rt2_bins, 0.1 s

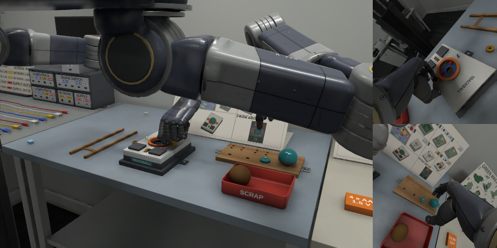R 458 -294 152, 0 0 -100, 100 0 0, 63, tips 15 8 124, 24 85 125, 7 86 126, -10 40 66, -21 40 59. L 422 -54 49, -1 0 -100, 95 -30 -1, 5, tips 18 -32 106, 18 -61 107, 7 -44 70, -10 -40 62, -21 -39 56. Base. Camera -270 -466 382, 83 45 -32, 48 -88 0

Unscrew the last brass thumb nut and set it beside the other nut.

0 128 128 128 128 128 128 88 128 128 128 128 128 128 128 128 128 128 128 128 128 128 128 128 128 127 128 128 128 248 128 128 128 128 128 128 128 128 127 128 127 127 128 127 127 128 128 128
